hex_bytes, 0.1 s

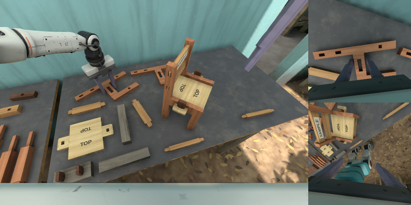R 253 178 181, -32 91 -26, 86 16 -48, 128. L -240 509 457, 0 100 1, 74 -1 67, 51. Base. Head 0 54. Camera 524, 0 81 58, 100 0 0

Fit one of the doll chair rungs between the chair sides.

8107FF8338187DF81B5007FF8047BD800800800994800800800800800
